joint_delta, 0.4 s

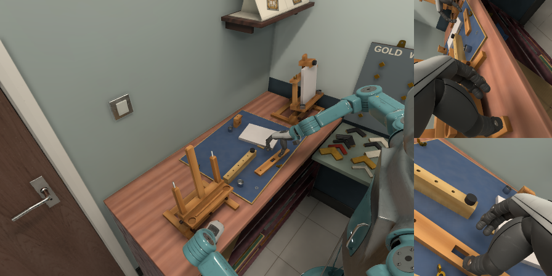R joints 74 70 -88 120 32 -57 88, 501 -303 871, 10 16 -98, 96 -27 5, 47, tips 15 16 124, 23 77 126, 6 78 125. L joints 49 40 -30 85 83 -77 -78, 555 243 882, 32 -4 -95, 4 100 -3, 43, tips 15 -18 124, 24 -76 126, 6 -76 126. Torso joints 282. Base. Camera 311 593 1696, 42 -65 -64, -86 -50 -6

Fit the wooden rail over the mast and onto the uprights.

R481539499506497525509501t500500500i500501500m500501500 L500500500500499500501501t500501500i500500500m500499500 B500500500
